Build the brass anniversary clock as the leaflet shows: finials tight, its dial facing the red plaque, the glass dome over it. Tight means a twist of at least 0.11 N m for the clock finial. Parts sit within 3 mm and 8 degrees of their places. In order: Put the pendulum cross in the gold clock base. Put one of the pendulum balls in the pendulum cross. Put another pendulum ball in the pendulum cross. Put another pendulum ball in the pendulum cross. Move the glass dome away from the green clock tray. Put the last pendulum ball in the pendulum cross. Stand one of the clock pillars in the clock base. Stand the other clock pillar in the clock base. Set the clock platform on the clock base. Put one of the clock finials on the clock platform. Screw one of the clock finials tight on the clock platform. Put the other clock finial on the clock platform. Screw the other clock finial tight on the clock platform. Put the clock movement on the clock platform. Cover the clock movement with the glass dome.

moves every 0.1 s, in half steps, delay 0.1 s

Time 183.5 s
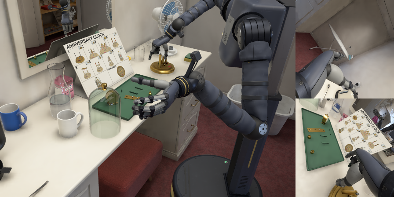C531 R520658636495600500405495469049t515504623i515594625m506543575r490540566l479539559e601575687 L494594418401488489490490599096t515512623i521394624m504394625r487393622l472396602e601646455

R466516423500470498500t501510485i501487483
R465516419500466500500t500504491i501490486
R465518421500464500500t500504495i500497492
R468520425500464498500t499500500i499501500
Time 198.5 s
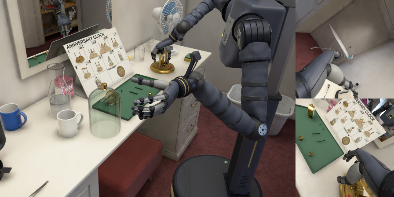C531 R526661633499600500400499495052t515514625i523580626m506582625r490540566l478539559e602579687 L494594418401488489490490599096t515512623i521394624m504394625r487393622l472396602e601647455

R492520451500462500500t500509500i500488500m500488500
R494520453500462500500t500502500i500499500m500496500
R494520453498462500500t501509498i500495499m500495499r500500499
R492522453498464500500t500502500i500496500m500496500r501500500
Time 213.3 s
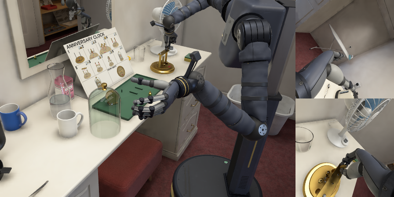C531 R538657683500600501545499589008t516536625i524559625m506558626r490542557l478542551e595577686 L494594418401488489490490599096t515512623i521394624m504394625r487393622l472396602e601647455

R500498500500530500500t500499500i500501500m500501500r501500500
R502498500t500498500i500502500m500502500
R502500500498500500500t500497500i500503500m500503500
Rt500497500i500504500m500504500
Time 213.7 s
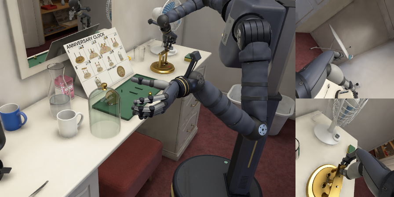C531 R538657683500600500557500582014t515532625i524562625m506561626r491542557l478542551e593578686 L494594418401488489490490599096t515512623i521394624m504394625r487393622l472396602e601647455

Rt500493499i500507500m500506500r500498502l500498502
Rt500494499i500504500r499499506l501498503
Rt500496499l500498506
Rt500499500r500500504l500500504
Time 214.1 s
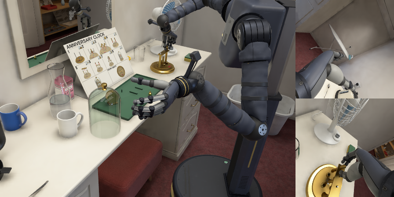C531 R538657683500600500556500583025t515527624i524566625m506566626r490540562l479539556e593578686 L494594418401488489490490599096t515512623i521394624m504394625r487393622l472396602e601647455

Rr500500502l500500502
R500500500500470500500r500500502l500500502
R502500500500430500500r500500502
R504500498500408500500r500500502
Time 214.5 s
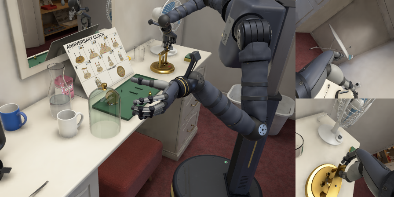C531 R538657683500600500535500594024t515527624i524566625m506566626r490540564l478539558e597577686 L494594418401488489490490599096t515512623i521394624m504394625r487393622l472396602e601647455

R504498498500402502500r500500502l501500502
R502498500500400502500
R500500500500400500500
R500500500500400500500e595486488
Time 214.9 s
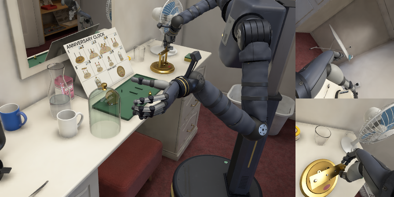C531 R538657683501600500463500593024t515527624i524566625m506566626r490540566l479539560e616575686 L494594418401488489490490599096t515512623i521394624m504394625r487393622l472396602e601647455

R502500500500400502500
R502498500500406502500
R502498502500416502500e549484488
R502500502498426502500
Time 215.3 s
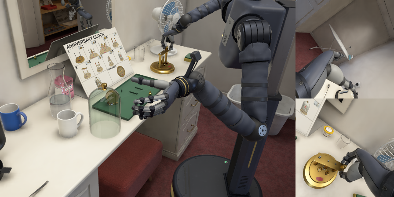C531 R539657682501600500412501547024t515527624i524566625m506566626r490540566l479539560e631572683 L494594418401488489490490599096t515512623i521394624m504394625r487393622l472396602e601647454

R500498502498442502500
R500500504500456502500e494472499
R498498502500462502500
R500500500498462500500e482472502
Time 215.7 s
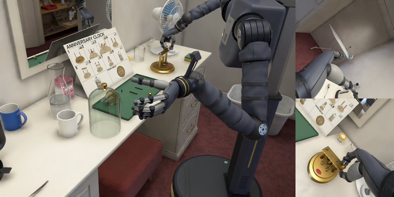C531 R539657683500600500400500508024t515527624i524566625m506566626r490540566l479539560e630566683 L494594418401488489490490599096t515512623i521394624m504394625r487393622l472396602e601647455

R500498502500464500500
R498500502500476502500
R498498500500490502500
hold
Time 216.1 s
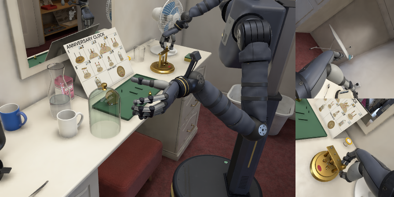C531 R538657683500600500400500494024t515527624i524566625m506566626r490540566l479539560e628564684 L494594418401488489490490599096t515512623i521394624m504394625r487393622l472396602e601647455

Rt500503500i500498500m500496499
Rt500505500i500495500m500494499
Rm500494500
Rt500504500i500495500m500495500
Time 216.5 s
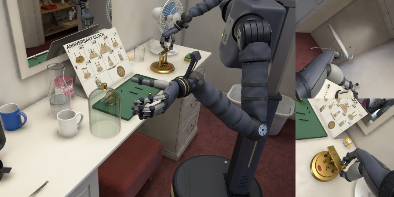C531 R538657683500600500400500494016t515531624i524562625m506562625r490540566l479539560e628564684 L494594418401488489490490599096t515512623i521394624m504394625r487393622l472396602e601647455

Rt500504500i500495500m500495500
Rt500504500i500495500m500500499
Rt500504500i500495500
Rt500503499i499499499m500497499
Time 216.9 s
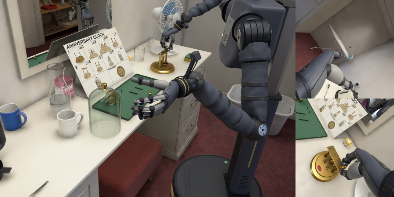C531 R538657683500600500400500494011t515534625i524558626m506561625r490540566l479539560e628564684 L494594418401488489490490599096t515512623i521394624m504394625r487393622l472396602e601647455

Rt500507497i499497498m500493498r500500498l500500498
Rt501508497m500492498r500500497
Ri499496499l501500497
R502500500500512500500m499494498r500500497
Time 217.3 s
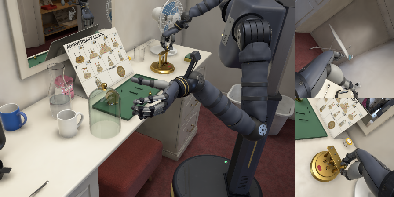C531 R538657683500600500400500494009t515535624i524558625m507559626r490540564l479539558e628564684 L494594418401488489490490599096t515512623i521394624m504394625r487393622l472396602e601647455

R502500500500528500500r500500497l501500497
R502500500500536500500r500500497
R502500500500536500500t500509497i499495498m500494497r500500497l500500498
R502500500500536500500t501510497m500493497r500500497l500500498
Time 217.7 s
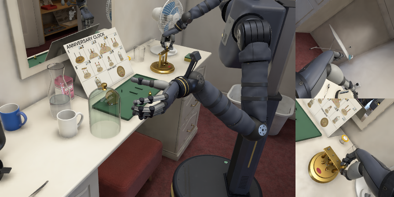C531 R538657683500600500401500517009t516535624i524558625m506559626r490540560l479539555e629565683 L494594418401488489490490599096t515512623i521394624m504394625r487393622l472396602e601647455

R502500500500546498500t501511497i499494498l500500498
R500500498500562498500r500501498l500501498
R500500500500576500500t500510497m500492497
R500500500500588502500r499501498l500501499
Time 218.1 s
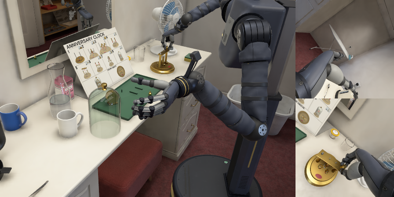C531 R538657683500600500418500557008t516536624i524558625m506559625r491541558l479540552e628569684 L494594418401488489490490599096t515512623i521394624m504394625r487393622l472396602e601647455

R500500500500596500500
R500500500500600500500
R500500500500600498500r500502499l500501499
R500500500500600498500
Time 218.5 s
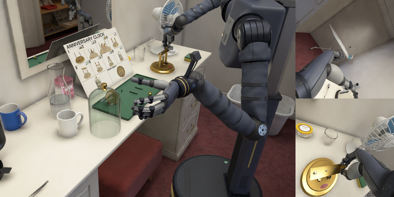C531 R538657683499600500477500597008t516535624i524558625m506559625r490541557l478541552e613575687 L494594418401488489490490599096t515512623i521394624m504394625r487393622l472396602e601647455

R500500500500600498500
R500500500500600498500e414518495
R500500500500594498500t500509497i499496498m500495497
R500498498500560498500t500503499i499498499m500498499
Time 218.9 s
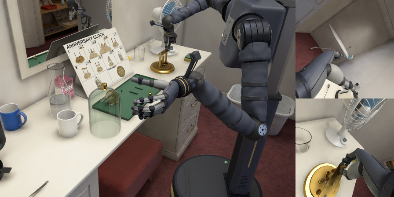C531 R538657683500600500548500588008t516535624i524558625m506558625r490543556l478542551e595580686 L494594418401488489490490599096t515512623i521394624m504394625r487393622l472396602e601647455

R502500498500522500500t500499500i500501500m500501500
R502500500500504500500t500498500i500502500m500502500
Rt500497500i500503500m500503500
Rt500496500i500504500m500504500
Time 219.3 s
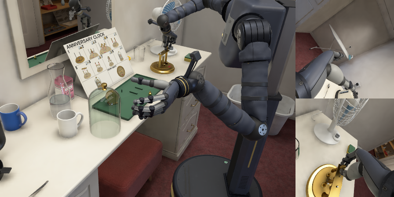C531 R538657683500600500557500582013t516533624i524561625m506561625r490543556l478542551e593580686 L494594418401488489490490599096t515512623i521394624m504394625r487393622l472396602e601647455

Rt500494500i500506500m500506500r500498503l500499501
Rt500496500i499505500r500498506l501498505
Rr500498506l500499504
Rr500500503l500499503
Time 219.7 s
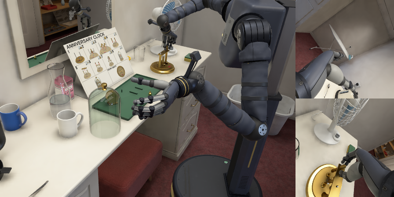C531 R538657683500600500557500582024t516528624i524566625m506567625r490540561l479540555e593580686 L494594418401488489490490599096t515512623i521394624m504394625r487393622l472396602e601647455

Rr500500502l500500502
Rr500500502
Rr500499503l500500502
Rr500500502
Rr500500502l500500502
R500498500500496500500
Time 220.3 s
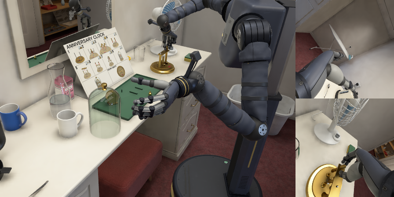C531 R538657683500600500556500583024t516528624i523567625m506567625r490540565l478540557e593580686 L494594418401488489490490599096t515512623i521394624m504394625r487393622l472396602e601647455

R502500500500462500500r500500501
R502500500500424500500
R504500498500406500500
R502498498500402502500l501499501
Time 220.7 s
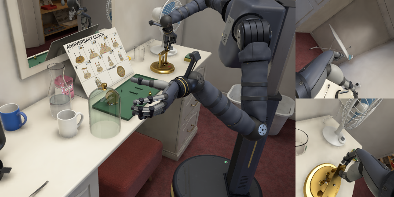C531 R538657683501600500523500597024t516528624i523567625m506567625r490540566l478540559e603578687 L494594418401488489490490599096t515512623i521394624m504394625r487393622l472396602e601647455

R502498500500400502500
R502500500500400502500
R500500500500400502500
R500498500500400500500e577474486
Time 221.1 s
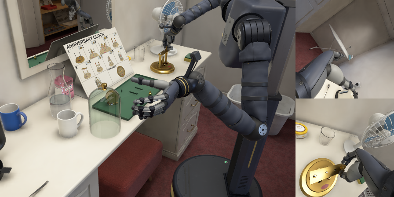C531 R538657683500600500451500587024t516528624i523567625m506567625r490540566l479539560e621572686 L494594418401488489490490599096t515512623i521394624m504394625r487393622l472396602e601647455

R502498500500408500500
R502500500498416502500
R500500502498428502500
R498498504498446502500
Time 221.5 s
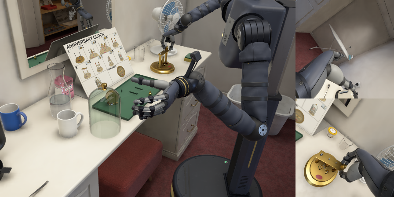C531 R539657682501600500408501538024t516528624i523567625m506567625r490540566l479539560e630567683 L494594418401488489490490599096t515512623i521394624m504394625r487393622l472396602e601647455

R500498504500460502500
R500498502500466502500
R500498500500466502500
R500500502500466500500
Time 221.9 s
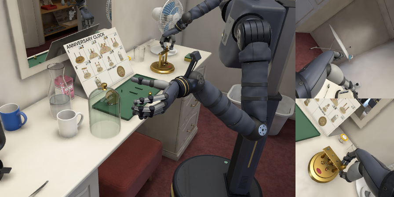C531 R539657683500600500400500505024t516528624i523567625m506567625r490540566l479539560e628563683 L494594418401488489490490599096t515512623i521394624m504394625r487393622l472396602e601647455

R500500502500476500500
hold
R500500498500496500500
Ri500499500m500498500
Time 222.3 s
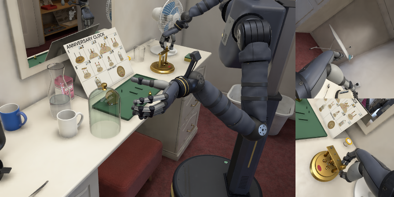C531 R538657683500600500400500494024t516528624i523567625m506567625r490540566l479539560e627562684 L494594418401488489490490599096t515512623i521394624m504394625r487393622l472396602e601647455

R500500500500500500500t499504500i500496500m500495500
Rm500495500
Ri500496500m500495500
Rt500503500i500496500m500495500
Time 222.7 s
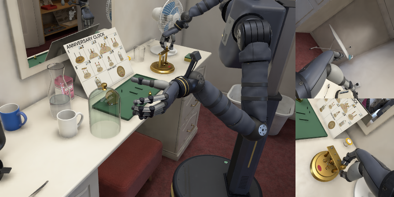C531 R538657683500600500400500494017t515531624i523563625m506562625r490540566l479539560e627563684 L494594418401488489490490599096t515512623i521394624m504394625r487393622l472396602e601647455

Rt500503500i500496500m500495500
Rt500503500i500495500m500500499
Rt500504500i500495500m500500499
Rt500502499i500499499m500496498
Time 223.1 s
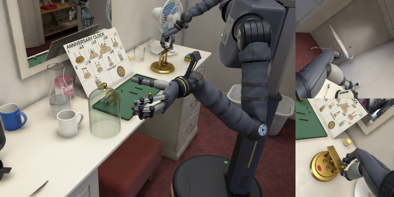C531 R538657683500600500400500494012t515533624i524559626m507560626r490540566l479539560e627563684 L494594418401488489490490599096t515512623i521394624m504394625r487393622l472396602e601647455

Rt501506498i499497498m500493498r500500498l500501498
Rt501508497r500500497l501500497
R502500500500510500500i499496499
R502500498500524500500t501507498m499494498r500500497l501500497
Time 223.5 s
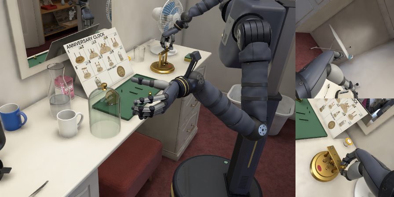C531 R538657683500600500400500495010t515534624i524559625m507559625r490540564l479539557e627562684 L494594418401488489490490599096t515512623i521394624m504394625r487393622l472396602e601647455

R502500498500532500500t501507498r500500497
R502500498500534500500t501508498i499495499m499493498l500500498
R502500500500536500500t501509497i499494498m500492497r500500497l500500498
R502500500500538500500t501510497l500500498
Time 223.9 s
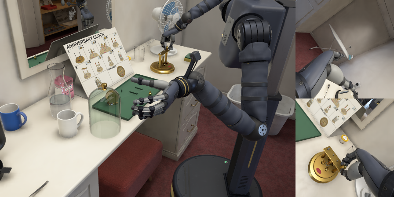C531 R538657683500600500402500518009t515535624i524559626m506559626r490540561l479539555e628564683 L494594418401488489490490599096t515512623i521394624m504394625r487393622l472396602e601647455

R500500498500552500500r500501497l500501498
R500500498500568500500l500501498
R500500498500582500500
R500500498500592500500r499501499l500501499
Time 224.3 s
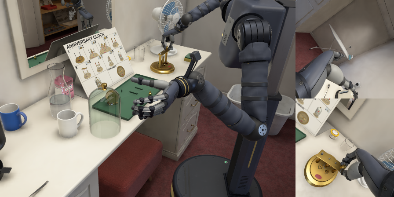C531 R538657683499600500418499557009t515535624i524559625m507559626r491541558l479540552e626569684 L494594418401488489490490599096t515512623i521394624m504394625r487393622l472396602e601647455

R500500498500598498500
R500500498500600498500
R500500498500600498500r500501499l500501499
R500500498500600498500
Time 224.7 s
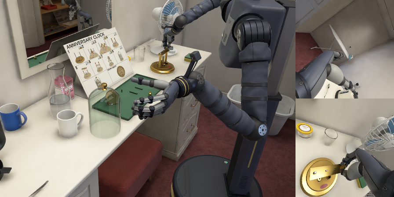C531 R538657683499600500485500599009t515535624i524559625m507558626r490541557l478541551e610576687 L494594418401488489490490599096t515512623i521394624m504394625r487393622l472396602e601647454

R500500498500600498500e414528497
R500500498500600498500
R500500498500580498500t500506499i499497499m499497499r500501500e440510493
R500498498500542498500t500501500i500499500m500499500r500500501
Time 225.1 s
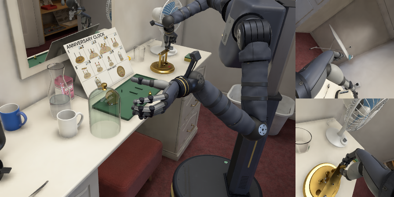C531 R538657683500600501547500588009t516535624i524559625m507558625r490542556l478542551e595581686 L494594418401488489490490599096t515512623i521394624m504394625r487393622l472396602e601647455

Rt500499500i500501500m500502500r500499500
Rt500497500i500503500m501503500r500499500
Rt500496500i500504500m500504500
Rt500495500i500505500m500507500r500500502l500499501
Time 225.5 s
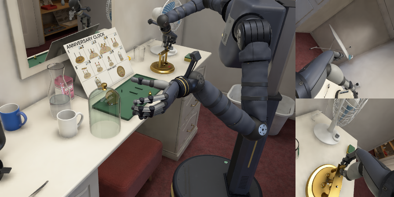C531 R538657683500600501557499582014t515532624i524562625m507561626r490541556l478542551e594581686 L494594418401488489490490599096t515512623i521394624m504394625r487393622l472396602e601647455

Ri500504500r500499504l500499503
Rm500503499l501498506
Rr500499506l500499504
hold
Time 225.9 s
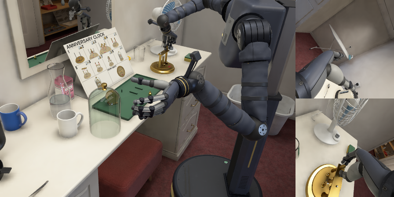C531 R538657683500600501556499583023t515528624i524566625m507566625r490540560l478540555e594581686 L494594418401488489490490599096t515512623i521394624m504394625r487393622l472396602e601647455

R500500502500482500500r500500504l500500502
R500500502500442500500r500500502
R502500500500412500500r500500502
R504500498500402502500l500500502
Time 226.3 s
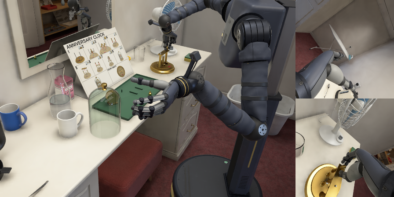C531 R538657683501600500523499597023t515528624i524566625m507566625r490540565l478540557e601579687 L494594418401488489490490599096t515512623i521394624m504394625r487393622l472396602e601647455

R504498500500400502500
R502498500500400500500
R500500500500400500500l501499501
R500500500500400502500
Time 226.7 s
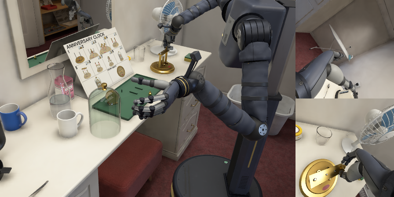C531 R538657683501600500451500587023t515528624i524566625m507566625r490540566l478540559e619573686 L494594418401488489490490599096t515512623i521394624m504394625r487393622l472396602e601647455

R502498500498404502500e571470486
R502498500498412502500
R502498502500420502500
R500500502500436502500
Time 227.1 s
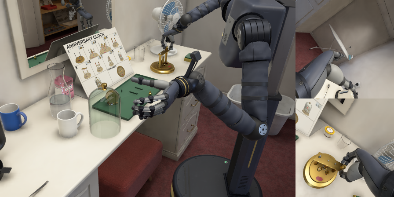C531 R539657682501600500411501545023t515528624i524566625m507566625r490540566l479539560e629567684 L494594418401488489490490599096t515512623i521394624m504394625r487393622l472396602e601647455

R498498502500454502500
R500498502500464502500
R500498502500468500500
R500500502500468500500
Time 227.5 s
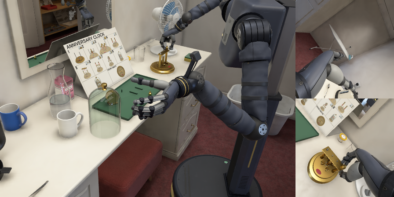C531 R539657683500600500401500512023t515528624i524566625m507566625r490540566l479539560e628562683 L494594418401488489490490599096t515512623i521394624m504394625r487393622l472396602e601647455

R500500500500468500500
R498500500500480500500
hold
hold
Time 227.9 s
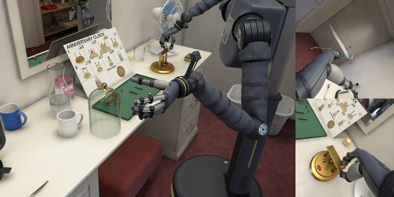C531 R538657683500600500400500494023t515528624i524566625m507566625r490540566l479539560e626562684 L494594418401488489490490599096t515512623i521394624m504394625r487393622l472396602e601647455

R502500500t500503500i500495500m499496500
Rt500504500
Ri500494500m500495500
Rt499504500i500494500m500496500
